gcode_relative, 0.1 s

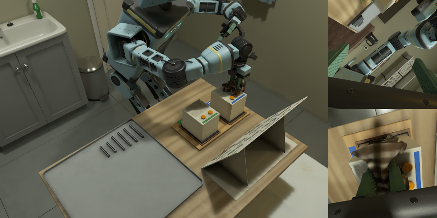R 576 -128 161, 0 -1 -100, 94 -35 0, 19. L 417 91 255, -4 -98 -20, 55 -19 81, 110. Base. Camera 840 -1193 1029, -38 61 -69, 87 50 -4

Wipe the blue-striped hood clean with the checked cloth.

T1 G91 G1 X-8.0 Y-16.3 Z-0.1 A0.0 B0.0 C0.0 S10.8
